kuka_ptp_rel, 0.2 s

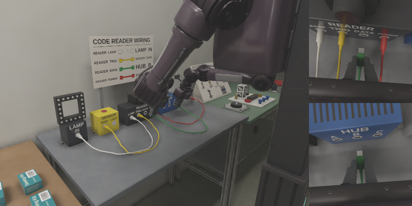R joints 8 22 -15 91 -38 -64 57, 541 -214 60, 40 -1 -91, -2 -100 0, 15. L joints 34 9 -56 75 -38 -69 93, 541 -16 60, 41 1 -91, 3 -100 0, 15. Torso joints 864. Base. Camera -233 684 476, 70 -64 -32, -68 -74 0

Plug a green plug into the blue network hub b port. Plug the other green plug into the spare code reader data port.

R: PTP_REL {A1 2.76, A2 -0.47, A3 -1.12, A4 -3.72, A5 1.11, A6 1.25, A7 -1.40}
R: GRIP(0.2)
L: PTP_REL {A1 1.90, A2 -0.92, A3 -0.75, A4 -3.67, A5 1.43, A6 2.33, A7 -1.77}
L: GRIP(0.2)
